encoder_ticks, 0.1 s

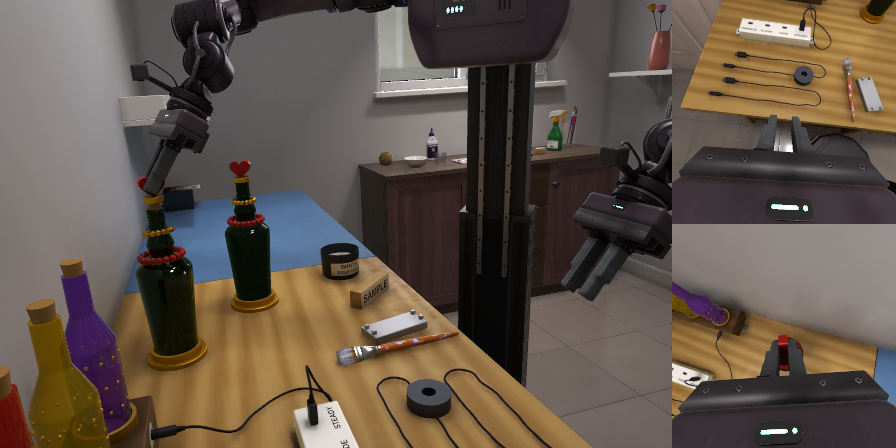R joints 72 71 -85 102 -56 -35 -44, 562 -403 297, 51 -25 -82, -44 -90 0, 11. L joints 52 72 -101 112 -8 -12 -118, 429 201 164, 46 -44 -77, -70 -72 0, 20. Torso joints 929. Base. Camera 1090 211 429, -84 -46 -27, -47 88 -6
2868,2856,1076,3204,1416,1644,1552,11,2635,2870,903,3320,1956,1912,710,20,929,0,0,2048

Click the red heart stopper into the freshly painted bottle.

2869,2856,1076,3205,1415,1644,1553,0,2635,2870,903,3320,1956,1912,710,20,929,0,0,2048
